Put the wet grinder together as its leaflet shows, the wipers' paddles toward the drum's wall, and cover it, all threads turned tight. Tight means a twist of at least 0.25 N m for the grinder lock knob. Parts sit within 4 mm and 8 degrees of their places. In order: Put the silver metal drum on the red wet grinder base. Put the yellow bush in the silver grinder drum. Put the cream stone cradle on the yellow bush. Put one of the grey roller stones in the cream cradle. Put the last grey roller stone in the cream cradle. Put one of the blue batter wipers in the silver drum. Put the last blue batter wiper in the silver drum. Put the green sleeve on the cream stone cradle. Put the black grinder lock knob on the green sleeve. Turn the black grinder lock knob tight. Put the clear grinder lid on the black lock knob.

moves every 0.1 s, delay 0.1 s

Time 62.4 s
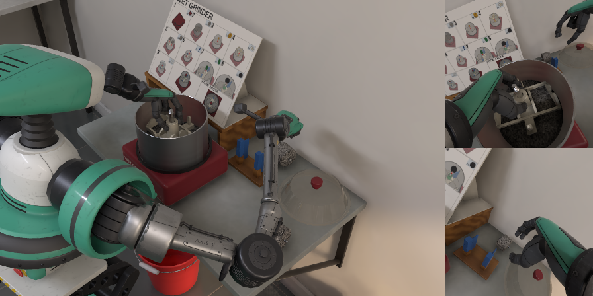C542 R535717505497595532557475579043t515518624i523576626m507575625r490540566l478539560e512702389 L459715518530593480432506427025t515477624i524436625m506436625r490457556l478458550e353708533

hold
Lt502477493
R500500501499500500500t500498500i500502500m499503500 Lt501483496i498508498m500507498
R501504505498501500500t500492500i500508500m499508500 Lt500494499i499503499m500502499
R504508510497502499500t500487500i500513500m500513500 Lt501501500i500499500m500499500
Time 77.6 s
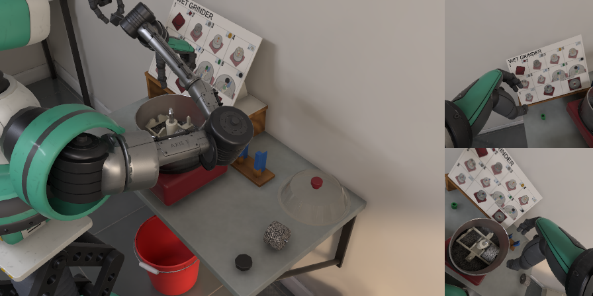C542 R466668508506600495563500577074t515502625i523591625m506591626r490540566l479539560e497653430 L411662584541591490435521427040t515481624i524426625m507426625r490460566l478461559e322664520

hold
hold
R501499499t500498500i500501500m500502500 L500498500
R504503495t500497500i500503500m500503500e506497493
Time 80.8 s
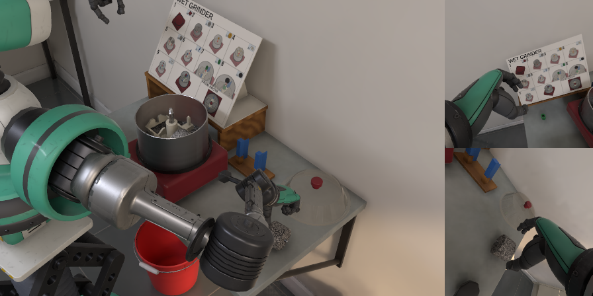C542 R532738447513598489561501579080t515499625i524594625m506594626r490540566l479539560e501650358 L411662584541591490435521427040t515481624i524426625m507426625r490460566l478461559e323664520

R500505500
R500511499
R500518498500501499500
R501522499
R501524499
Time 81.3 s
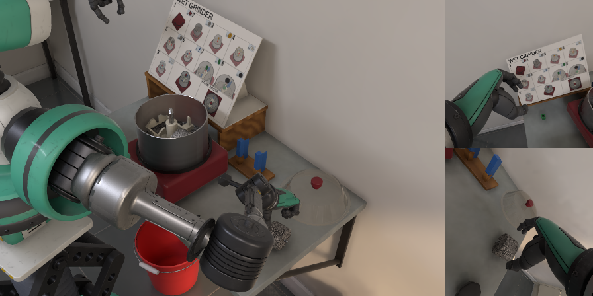C542 R532742447514598489561500579080t515499625i524594625m506594626r490540566l479539560e501652359 L411662584541591490435521427040t515481624i524426625m507426625r490460566l478461559e323664520

R501523499t500501500i500498500m500498500
R501519499t500503500i500496500m500495500
R500515500i500496500
R500508500t500503500i500495500m500495500
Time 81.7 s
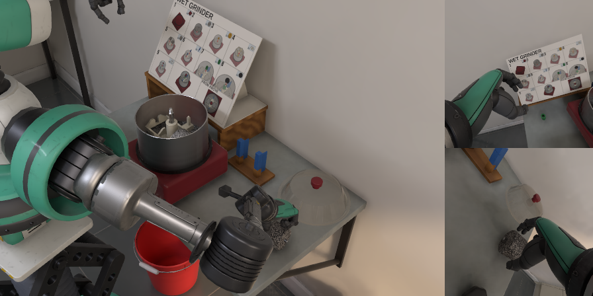C542 R533751446514598489562500579077t515501625i523592625m506592626r490540566l479539560e501657361 L411662584541591490435521427040t515481624i524426625m507426625r490460566l478461559e323664520

Rt500503500i500495500m500495500
Rt500503500i500495500m500495500
Rt500503500i500495500m500495500
Rt500503500i501500500m500500499
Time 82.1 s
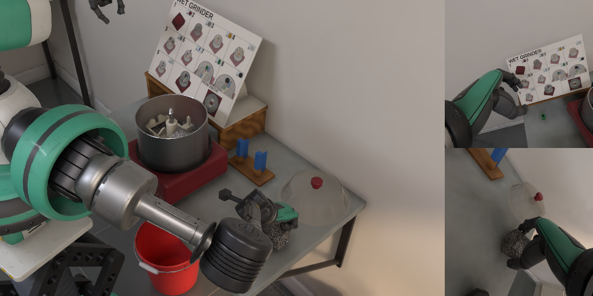C542 R533753446514598489561500579066t515505625i523586625m506585626r490540566l479539560e501658362 L411662584541591490435521427040t515481624i524426625m507426625r490460566l478461559e323664520

Rt500503500i500501500m500501500
Rt500507500i500495500m500495499
Rt501524498i499485499m500485498r500500498l500501498
Rt503541492i498476497m500477495r500500497l501500497
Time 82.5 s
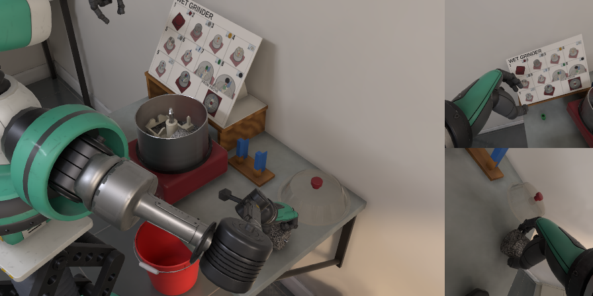C542 R533753446514598489562500579062t515507625i524585625m506585625r490540566l479539560e501658362 L411662584541591490435521427040t515481624i524426625m507426625r490460566l478461559e323664520

Rt504546489i498475496m499476494r500500497l501501497
Rt504547487i498474495m499475493r500500497l501501497
Rr500500497
Rr500500497l500500498
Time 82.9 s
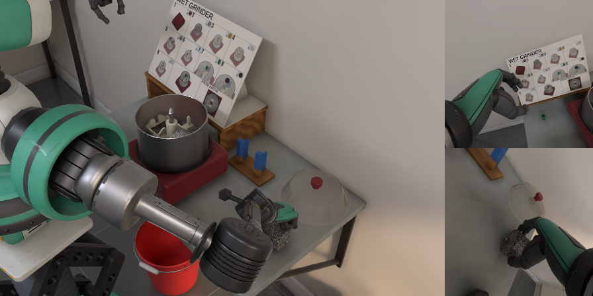C542 R533753446514598489561500579060t515509625i524583625m506583625r490540562l479540555e501658362 L411662584541591490435521427040t515481624i524426625m507426625r490460566l478461559e323664520

Rr500500497l500500498
R500498499
R500492499r500501497l500501498
R499484501
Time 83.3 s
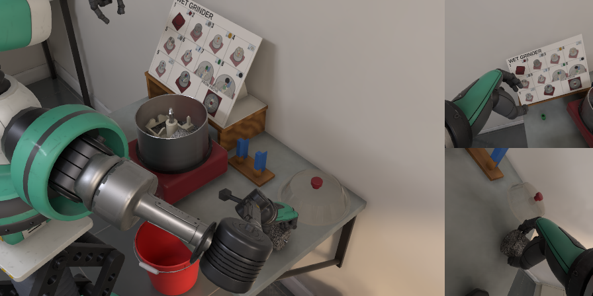C542 R533753446514598489562500579060t515508625i524583625m506583625r490540559l479540553e501657362 L411662584541591490435521427040t515481624i524426625m507426625r490460566l478461559e323664520

R496473506501500500500
R490465510t503547487r500501499l500501499
R483458518
R475456524
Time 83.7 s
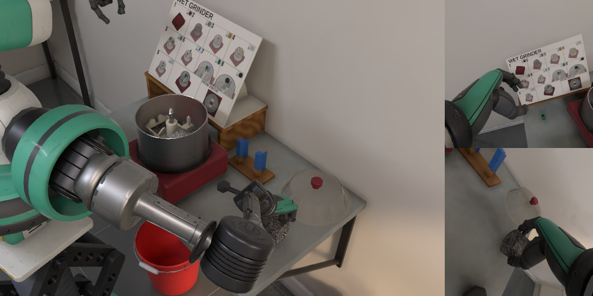C542 R530743449514598490562500579060t515508625i524583625m506583625r490542557l478542551e501653360 L411662584541591490435521427040t515481624i524426625m507426625r490460566l478461559e323664520

R470456529r499501499e505497510
R468458530
R468459532
R466461532
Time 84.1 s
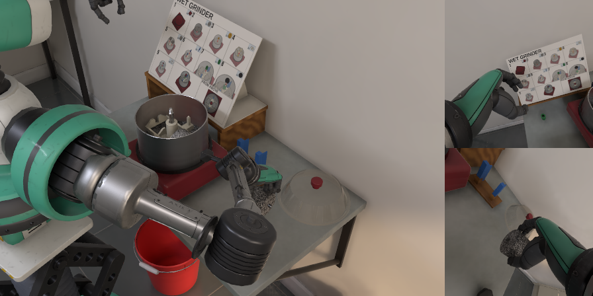C542 R520728459514598490562499579059t515508625i524583625m506582625r490542556l478542551e503653363 L411662584541591490435521427040t515481624i524426625m507426625r490460566l478461559e323664520

R465461533
R465462534
R465463535500501500500
R464465535
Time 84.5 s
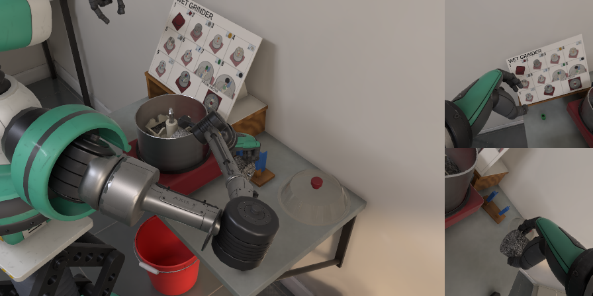C542 R506713472514599490562500579059t515508625i524583625m506582625r490542556l478542551e505658374 L411662584541591490435521427040t515481624i524426625m507426625r490460566l478461559e323664520

R463466535499502500500e500510554
R463467535499503500500e497506558
R463468536500504499500e493503560
R462470536500504499500e488501561
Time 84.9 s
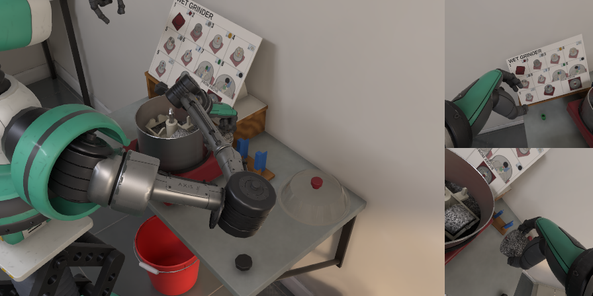C542 R492699486513598489564500577059t515508625i524583625m506582625r490542556l478542551e505663396 L411662584541591490435521427040t515481624i524426625m507426625r490460566l478461559e323664520

R461471537500504500500e483498561
R461473537500504500500e478495560
R460476538500504499500e474492558
R459480539500504499500e469490555
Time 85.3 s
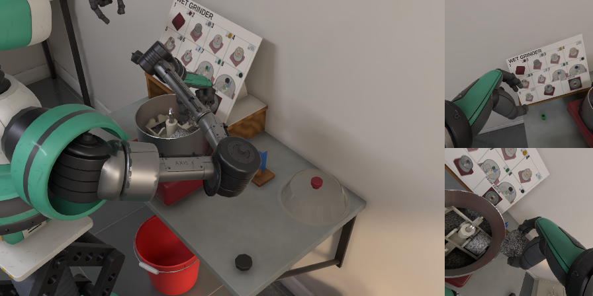C542 R476688502513598488569500573059t515508625i524583625m506582625r490542556l478542551e499662421 L411662584540591490435521427040t515481624i524426625m507426625r490460566l478461559e323664520

R458486540500504500500e466488551
R459495539500504500500e467480544
R463508534500504500500e472476535
R470519528501503500500e477477526
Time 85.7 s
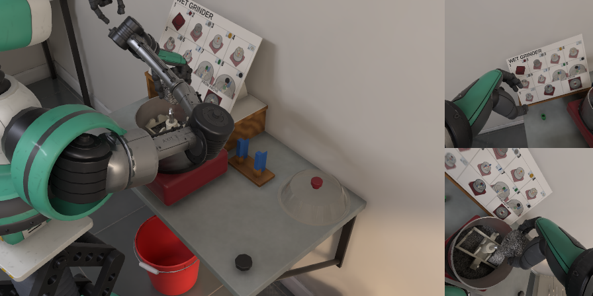C542 R460684518513598486573501568059t515508625i524583625m506582625r490542556l478542551e486657442 L411662584540591490435521427040t515481624i524426625m507426625r490460566l478461559e323664520

R480531519501502500500e482493516
R488536512501502500500t502547487r500501500e487507508
R495536505e492514502
R499531501e497514498
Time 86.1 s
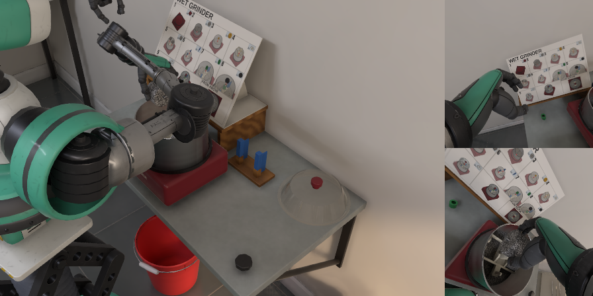C542 R450697527513598485576500565059t515508625i524583625m506582625r490543556l478542551e476655450 L411662584541591490435521427040t515481624i524426625m507426625r490460566l478461559e323664520

R500522499e499510497
R500514499e500507498
R500506499e500503499
Re501501499
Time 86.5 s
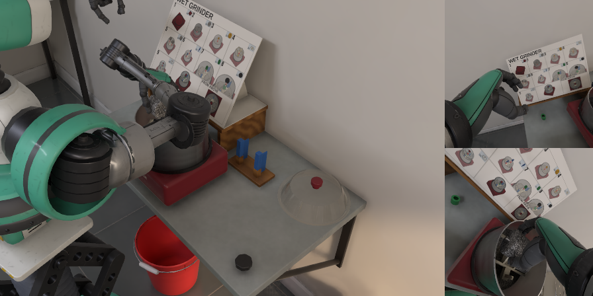C542 R450705528512598486576500565059t515508625i524583625m506583625r490543556l478542551e476658449 L411662584541591490435521427040t515481624i524426625m507426625r490460566l478461559e323664520

R500498500
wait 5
R500498499
hold
hold
hold
R499502499
